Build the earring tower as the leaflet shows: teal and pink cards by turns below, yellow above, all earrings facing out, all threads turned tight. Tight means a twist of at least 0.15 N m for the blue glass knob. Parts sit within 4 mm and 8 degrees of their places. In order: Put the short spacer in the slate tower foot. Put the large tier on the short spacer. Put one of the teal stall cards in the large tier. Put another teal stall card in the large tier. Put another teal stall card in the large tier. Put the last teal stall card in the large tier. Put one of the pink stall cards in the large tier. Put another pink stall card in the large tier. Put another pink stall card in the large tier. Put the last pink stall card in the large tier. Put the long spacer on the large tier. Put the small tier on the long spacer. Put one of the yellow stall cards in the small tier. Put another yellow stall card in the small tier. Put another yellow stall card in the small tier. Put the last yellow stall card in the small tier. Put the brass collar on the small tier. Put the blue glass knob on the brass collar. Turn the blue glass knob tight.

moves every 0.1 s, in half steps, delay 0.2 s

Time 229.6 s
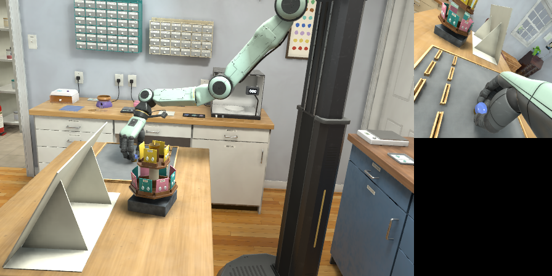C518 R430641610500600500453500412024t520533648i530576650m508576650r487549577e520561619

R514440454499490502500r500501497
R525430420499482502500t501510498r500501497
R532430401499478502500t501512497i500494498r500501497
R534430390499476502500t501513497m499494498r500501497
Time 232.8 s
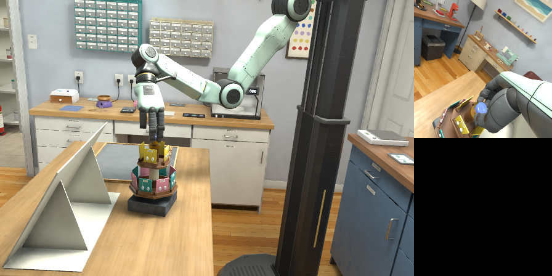C518 R464587519501600500525500403023t520533648i531575650m507575650r487551568e523562579

R500500500500576500500t500512497
R502500501500586500500
R502500501500584500500
R500500500499582502500
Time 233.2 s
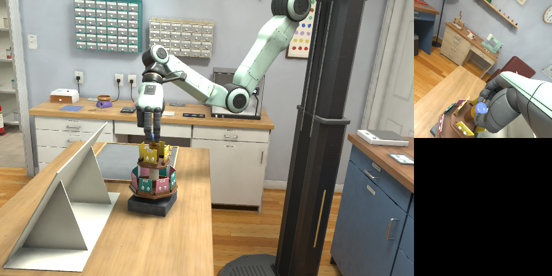C518 R464587519501600500488500401022t519534648i531575650m507575650r487551568e530566581

R500500500501580503500
R500500500502578501500
R500500500502578501500
R500500500502578501500
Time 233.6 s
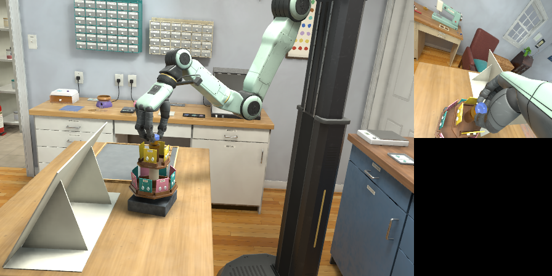C518 R464587519501600499432500427022t519534648i531575650m507576650r487551568e542572583

R502500501502576501500
R502500501502576501500
R500500500502578501500
R502500501502580501500
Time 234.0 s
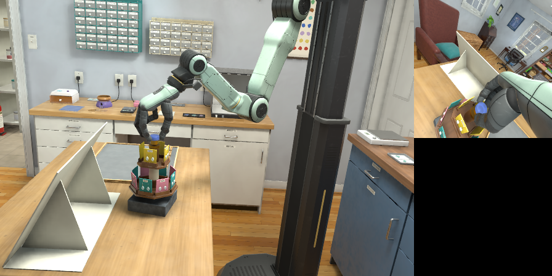C518 R464587519500600499403500478022t519534648i531575650m507576650r487551568e548573579

R502500501502580501500t502511498m500494498
R500500500501558498500t500505499i500497499m500497499
R502500501501524498500t499500500i499500500m499500500
Rt500499500i500501500m500501500
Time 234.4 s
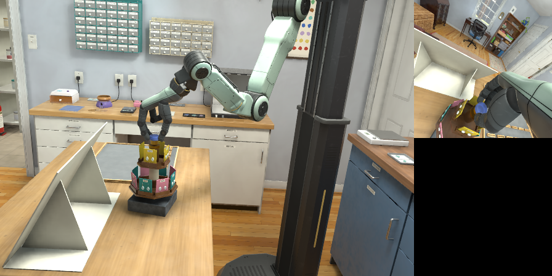C518 R464587519499600498405500531022t519534648i531575650m508576650r487551568e546570570

R502500501i500501500
Rt500499500i500501500m500501500
Rt500498500i500502500m500502500
Rt500494500i500507500m500507500r500499502
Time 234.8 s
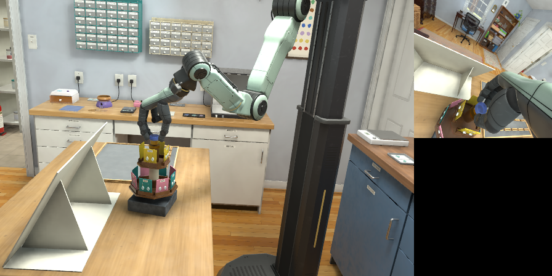C518 R464587519500600499409500541026t519532649i531577650m507578650r487551568e545569567

Rt500495500i500507500r500498506
Rt500498500m501504500r500499506
Ri500501500r500499507
Rt501501500r500499506
hold
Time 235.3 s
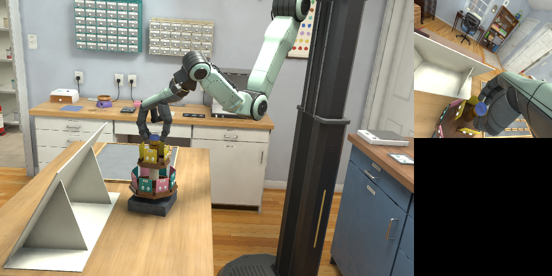C518 R464587519500600499409500541038t519527649i531584650m508584650r487550573e545569567

hold
R498502499502464501500r500500501
R498504499502428501500
R499502502500420500500
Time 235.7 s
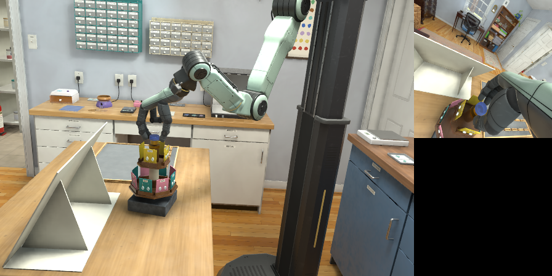C518 R464587519500600499409500541037t519528649i531584650m508584650r487549579e545569567

R501498503500422500500
R499498502500422500500
R499500502498422499500
R500500500498424499500
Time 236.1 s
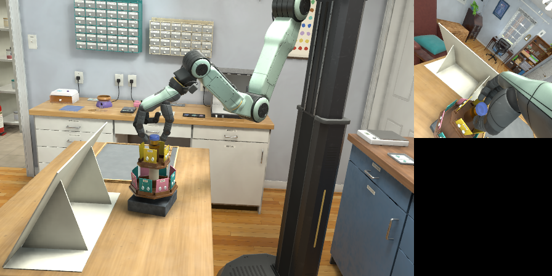C518 R464587519500600501401500484037t520528649i531584650m508584650r487549579e548573577

R499500502497424501500
R499498502497424501500
R499498502498424499500
R499500502499420497500
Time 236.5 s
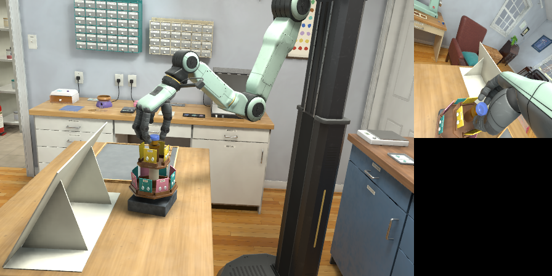C518 R464587519499600501427500432037t520528649i531584650m508584650r487549579e545573582

R498500499499418497500t500501500i500498500m500498500
R498498499498416499500t500504500i500495500m500494500
R499498502498414499500t500504500i500495500
R499498502499440497500t500504500i500495500m500494499
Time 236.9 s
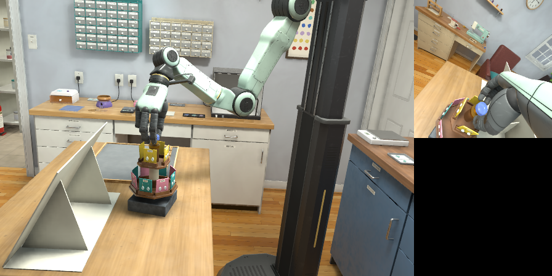C518 R464587519499600501480501402036t520528649i531584650m508584650r487549579e534569582

Rt500504500i500495500m500494499
R502498501500522500500t500499500i500495500m500494500
R502498501500562500500t500501500i500499500m500499500
R502500501500582500500t500506499i499498499m500499499r500500499
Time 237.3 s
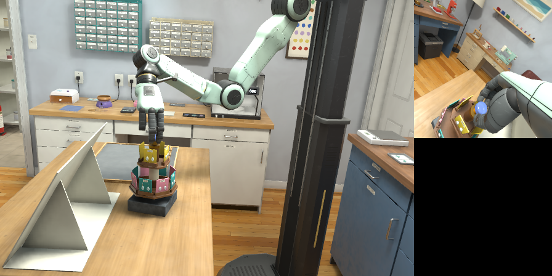C518 R463587519500600500523500403026t520532649i531578650m508577650r487549579e524562580

R502500501500584500500t501511498i499497499m500497498r500500496
R500500500499580502500t502513497i499496498m499495497
R500500500501578503500t502511497m499494497r500500496
R500500500502578501500t502512497i499494498m500493497r500500497
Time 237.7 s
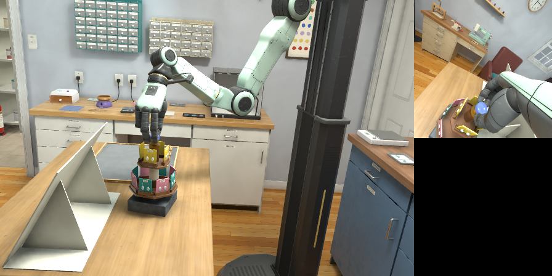C518 R464587519500600500468500405024t519533649i531576650m508577650r487549578e536570583

R498500499502578501500i499493499m500493498r500500497
R498500499501578503500r500501497
R501500498501578503500
R501500498502578501500r500501497
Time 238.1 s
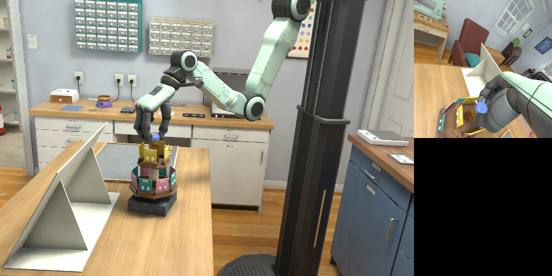C518 R463587519501600500420501440023t520534648i531576650m508576649r487549573e546573582

R498500499502578501500
R498500499502580501500r500501497
R501500498502580501500t501510498i499496499m500495499
R501498498502558501500t500504499i500498499m500498499r500500501
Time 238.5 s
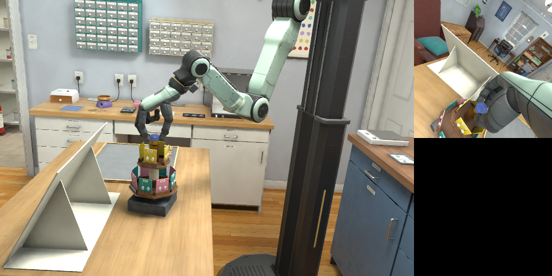C518 R463587519500600500400500496023t519533649i531575650m508575650r487550570e548572576

R498498499500530500500t500499500i500501500m500500499
R500500500m500500499
R501500498501498498500t501500500i500501500m500501500
R501500498503468499500t501500500i500501500m500501500
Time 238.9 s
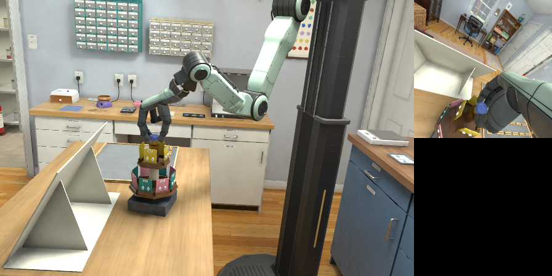C518 R463587519499600500408499538025t518532649i531576650m508576650r487550569e545569568

R500500500500436500500t501497500i500503500m500503500
R499500502500422500500t501494500i500507500m500507500r500499503
R501500503500420500500t500495500m500508500r500498506
R501500503498422499500t500499500m500504500r500499507
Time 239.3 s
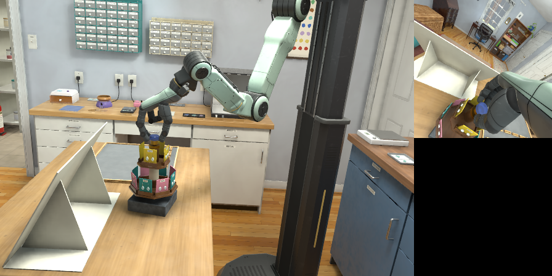C518 R463587518500600500401500515028t519531649i531578650m508578650r487550570e547571572

R500500500498422499500r500499506
R498500499498424499500
R499502502498424499500t500501500r500500502
R499500502498424499500
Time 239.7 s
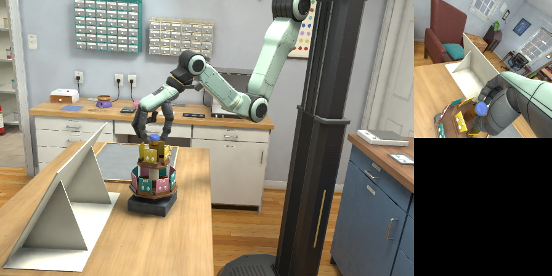C518 R464587519500600501411500455038t520527649i531584650m508585650r487549577e547573580

R499498502498424499500r500500501
R499500502498422499500
R499500502498418499500t500501500i500498500m500499500
R500500500499416497500t500505500i500495500m500495500
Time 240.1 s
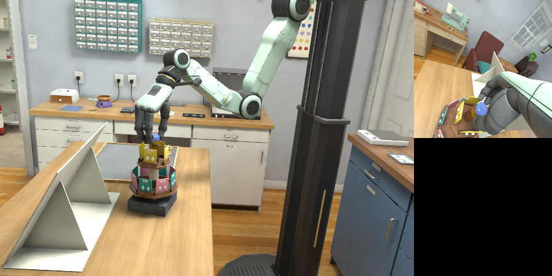C518 R464587518499600501445500417037t520528649i531584650m508585650r487548579e540571583

R500498500499416497500i500495500
R499498502499440497500t500504500i500494500m500495500
Rt499499500i500494500m500495500
R502500501501522498500i500494500m500495500
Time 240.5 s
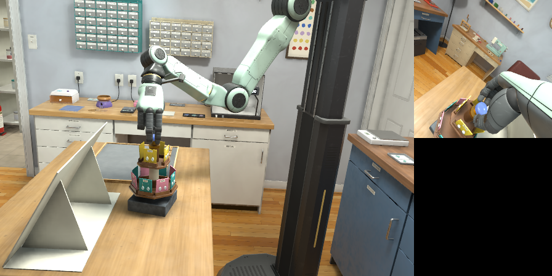C518 R464587519499600500513500401030t520531649i531580650m508581650r487548580e527564580

R500500500500564500500i500499500m500495500
R502500501500582500500m500495500
R501500503500584500500t501505499i499496499m500499499
R499502502501582503500t501509498i499494498m500497498r500501497
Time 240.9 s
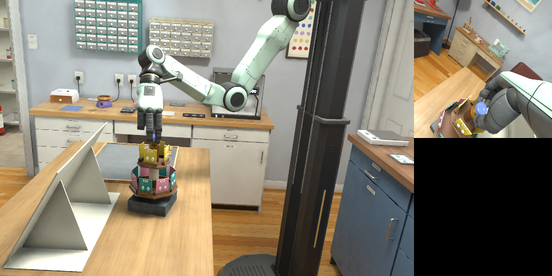C518 R463587518500600500500500400026t519530649i531575651m508575650r487548580e529566581

R499502502501578503500t501513497i499492498m500495497r500500496
R501500503500578500500
R500500500500578500500t501511498m500495498r500500497
R500500500502576501500r500500497
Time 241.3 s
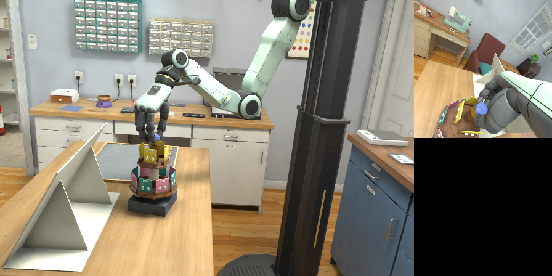C518 R463587519500600500441500419023t519532648i531574650m508576650r487549577e542572583

R500500500502576501500r500500497
R500500500502576501500r500501497
R500500500502578501500r500501497
R500500500502580501500
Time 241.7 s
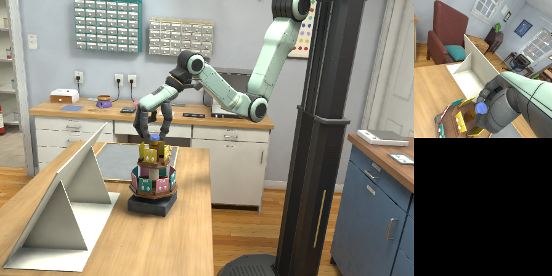C518 R463587519500600499406500467023t519533648i531574650m508576650r487549573e548573580

R501500498502578501500t502509498i499495498m499496498r500500498
R501500498503556499500t501503499i499498499m500498499r499500500
R501500498503528499500t500499500i500501500m501500500r500500501
R500500500501510498500m500501500
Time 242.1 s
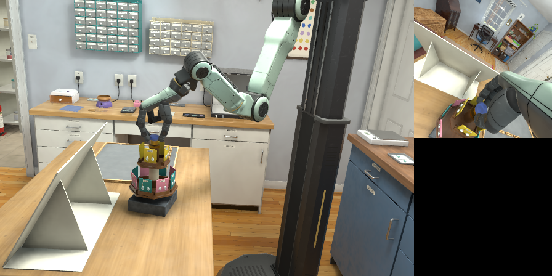C518 R463587519499600499404499527023t519533648i531574650m508576650r487549570e547570571

Rt500499500i500501500m500501500
Ri500501500m500501500
Rt501497500i500503500m500503500
Rt501495500i500508500m500507500r500499503
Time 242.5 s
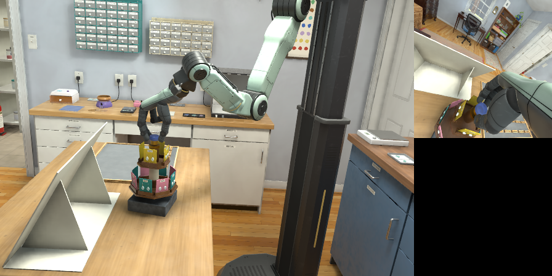C518 R463587519499600500408500539027t518531648i532576650m508577650r487550571e545569568

Rt501496500i499508500r500499505
Rt500499500r500499506
Rt500501500r500500505
hold
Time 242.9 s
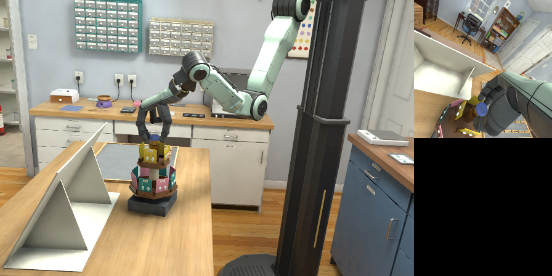C518 R463587519500600500408500539038t519526648i531584650m508584650r487548575e545569568

Rr500500502
Ri500499500
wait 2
R500500500500464500500
R500500500500428500500
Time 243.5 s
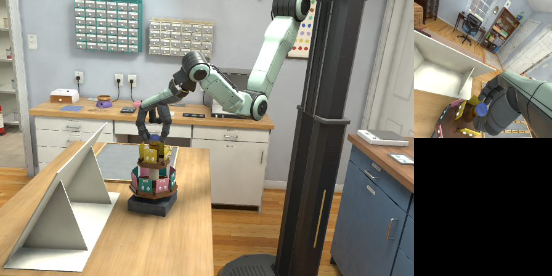C518 R463587519500600500408500539037t519527648i531584650m508584650r487548580e545569568

R501500503500420500500
R501498503500420500500
R501498503499422502500
R500500500497424501500
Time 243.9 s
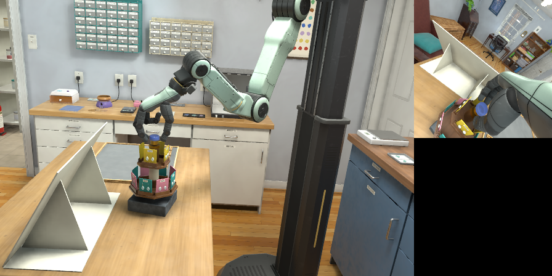C518 R464587519500600501401500490037t519527648i531584650m508584650r487548580e548572575

R498500499498424499500
R499500502498424499500
R499498502498424499500
R499498502498422499500
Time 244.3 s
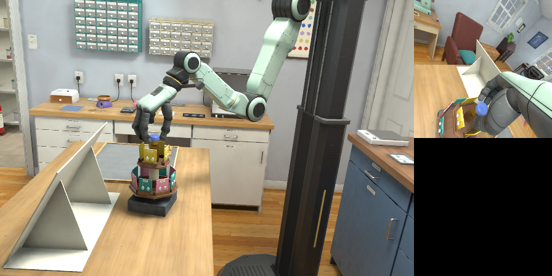C518 R464588519500600501423501436037t519527648i531584650m508584650r487548580e546573582

R499500502498420499500
R497498501498418499500t500502500i500497500m500497500
R497498501498414499500t500505500i500494500m500495500
R499498502498420499500i500494500m500495500
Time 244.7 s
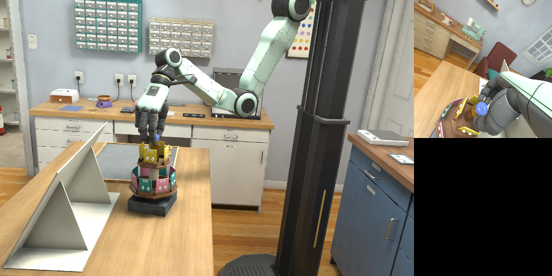C518 R464588519499600501473501404037t519528648i531584650m508584650r487548580e537570583

R499498502498452499500t500504500i500494500m500495500
R500498500500494500500t500504500i500494500m500495500
R502498501501540498500t500499500i500499499m500495500
R502500501500574500500m500498500
